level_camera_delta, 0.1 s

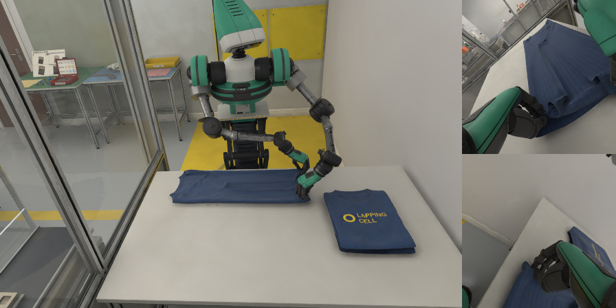R 280 941 1302, 3 100 1, 99 -3 -17, 0, tips 16 46 121, 25 57 125, 3 56 125, -13 53 121, -28 54 109. L 262 939 1107, 0 100 0, 100 0 2, 0, tips 19 -42 123, 23 -57 126, 4 -56 125, -13 -50 122, -28 -51 109. Base. Camera 977, -4 53 85, 100 8 0

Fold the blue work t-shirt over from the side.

R500477501499500498500t504525485i495481491m501491496r500499500l500499500 L500478499500500500501t501469483i497523490m501511495r500501500l500500500 B500500500
